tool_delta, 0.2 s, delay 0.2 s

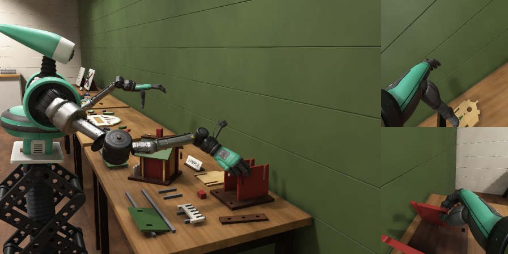R 223 449 1183, 64 74 23, 42 -9 -90, 5, tips 14 37 124, 23 57 125, 5 57 125, -10 43 56, -22 42 51. L -200 279 1851, 52 84 16, -80 55 -24, 96, tips 15 32 111, 21 -125 111, 4 -126 112, -12 -126 109, -30 -122 88. Base. Camera 576, 0 23 97, 100 -2 0

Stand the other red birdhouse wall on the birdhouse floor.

R500505500502500502495t502519493i498491496m500490495r500500501l501499501 L500500500t500500499i500500500m500500500r500500500l500500500 B500500500
